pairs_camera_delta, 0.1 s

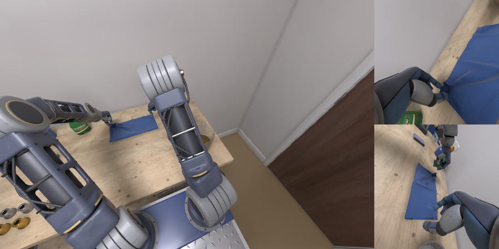R -191 -65 805, 0 66 75, -98 -16 13, 21, tips 12 16 104, 12 63 105, 5 36 62, -8 34 56. L -465 -9 803, 1 66 75, 15 74 -65, 6, tips 12 -26 105, 13 -53 105, 5 -37 62, -8 -34 55. Camera 681, 0 -66 -75

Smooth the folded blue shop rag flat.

R: position x=+9 y=+2 z=-8 rotation rx=-0.1 ry=+1.0 rz=+1.1 grip=+1 thumb thumb_x=+0 thumb_y=+0 thumb_z=+0 index index_x=+0 index_y=+0 index_z=+0 middle middle_x=+0 middle_y=+0 middle_z=+0 ring ring_x=+0 ring_y=+0 ring_z=-1 | L: position x=+2 y=-2 z=+3 rotation rx=+0.0 ry=-6.3 rz=-6.5 grip=+1 thumb thumb_x=+0 thumb_y=+0 thumb_z=+0 index index_x=+0 index_y=-1 index_z=+0 middle middle_x=+0 middle_y=+0 middle_z=-1 ring ring_x=+0 ring_y=+0 ring_z=+0
